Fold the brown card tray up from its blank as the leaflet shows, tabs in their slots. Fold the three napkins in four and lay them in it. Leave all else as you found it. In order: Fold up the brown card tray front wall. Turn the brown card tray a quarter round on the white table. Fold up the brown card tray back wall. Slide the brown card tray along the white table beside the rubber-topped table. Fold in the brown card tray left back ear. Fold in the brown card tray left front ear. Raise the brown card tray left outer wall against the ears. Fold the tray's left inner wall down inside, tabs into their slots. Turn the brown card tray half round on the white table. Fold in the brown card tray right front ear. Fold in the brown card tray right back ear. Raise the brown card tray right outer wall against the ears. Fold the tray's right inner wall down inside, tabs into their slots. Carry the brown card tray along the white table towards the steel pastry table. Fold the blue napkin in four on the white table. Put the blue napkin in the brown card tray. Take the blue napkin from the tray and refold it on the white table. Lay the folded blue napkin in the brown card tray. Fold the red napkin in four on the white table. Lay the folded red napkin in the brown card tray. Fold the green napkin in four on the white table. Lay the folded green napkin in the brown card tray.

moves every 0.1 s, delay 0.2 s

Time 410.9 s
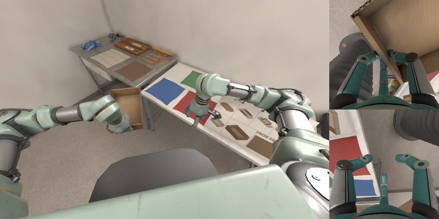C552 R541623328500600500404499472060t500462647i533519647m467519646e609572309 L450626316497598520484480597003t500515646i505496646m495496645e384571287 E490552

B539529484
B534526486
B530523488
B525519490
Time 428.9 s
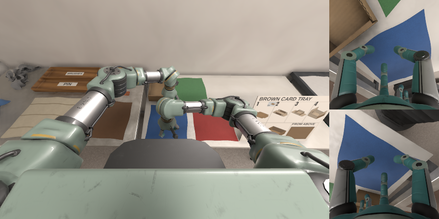C557 R503651311500600500400500509051t500466646i529517646m471517646e573594309 L508651360499600500600501491051t500534646i529483647m471483647e453568323 E500557

R494527498 L495527500500500499500
R494528499 L495529500
R496525499 L497525500
R497520499 L498520499
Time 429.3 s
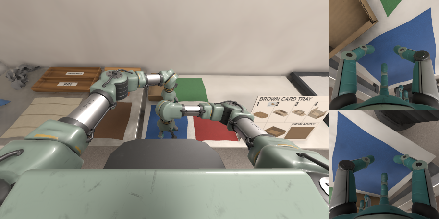C557 R502655311500600500400500509051t500466646i529517646m471517646e572599306 L507655361500600500600500492051t500534646i529483647m471483647e453571322 E500557

R499516499 L499515499
R500513498 L499513498
R500509499 L500508498
hold
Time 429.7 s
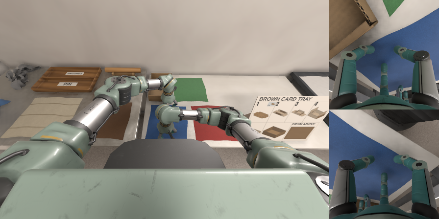C557 R501664311500600500400500509051t500466646i529517646m471517646e571604302 L506664361500600500600500491051t500534646i529483647m471483647e455576320 E500557

hold
L499499499
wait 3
R500499499 L499499498
R500500499 L499500498
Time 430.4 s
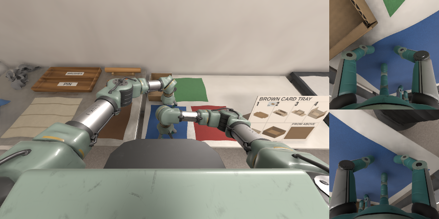C557 R501666311499600500400499509051t500466646i529517646m471517646e570605301 L506666361500600500600500491051t500534646i529483647m471483647e456578319 E500557

R500502499 L499502498
R500503499 L499502498
R500503499 L500503498
R499502499 L500502499
R500502499 L500503499
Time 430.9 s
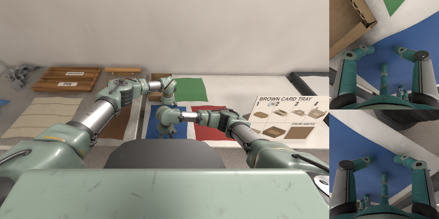C557 R501667311499600500400499509051t500466646i529517646m471517646e570606301 L506667361500600500600500491051t500534646i529483647m471483647e457579319 E500557

R500502499i501500501 L499502498
Rt500504499i495497499m506497499 Lt500496499i495504499m506503499
Rt500515495i481489492m520489492 L499501498t500485495i481511493m519511493
Rt500525490i469482483m531482483 Lt500475490i470518484m530518484
